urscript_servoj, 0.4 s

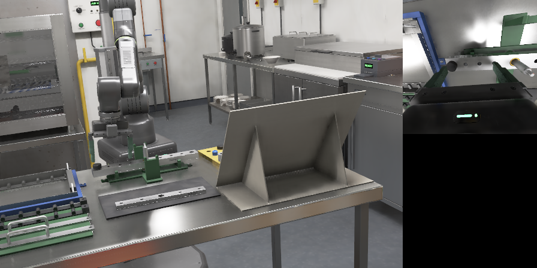R joints 22 32 98 -6 49 -8, 434 -243 80, -2 -8 -100, 19 98 -8, 110. Torso joints 470. Base. Camera 1858 -686 524, -85 47 -26, 50 86 -8
servoj([0.3904, 0.5661, 1.7093, -0.1020, 0.8538, -0.1342])
rq_move(0)
set_torso([0.470])
set_base([0.000, 0.000, 0.0000])

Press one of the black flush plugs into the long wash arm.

servoj([0.3697, 0.5618, 1.7205, -0.1083, 0.8473, -0.1080])
